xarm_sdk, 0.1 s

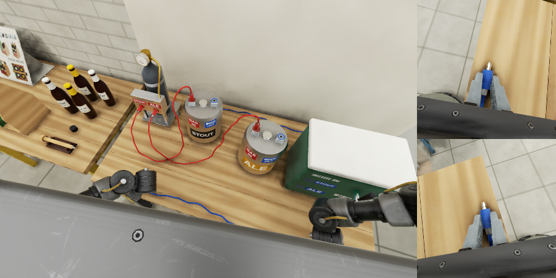R 190 -457 777, -13 -57 -81, -98 21 1, 15. L 303 374 777, 8 53 -84, 99 -13 1, 16. Base. Camera 116 11 1599, 51 9 -86, 18 -98 0
right.set_servo_cartesian([189.7, -456.7, 776.6, 179.3, -35.9, -102.0])
right.set_gripper_position(120)
left.set_servo_cartesian([302.9, 373.6, 776.9, 179.6, -32.6, 82.7])
left.set_gripper_position(120)
base.move(0.0, 0.0, 0.0)

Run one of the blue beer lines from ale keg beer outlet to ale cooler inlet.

right.set_servo_cartesian([195.8, -448.3, 798.0, 177.5, -33.7, -97.3])
right.set_gripper_position(3)
left.set_servo_cartesian([305.8, 357.4, 806.3, 177.0, -30.5, 85.3])
left.set_gripper_position(4)
base.move(-0.1, 0.0, 0.0)
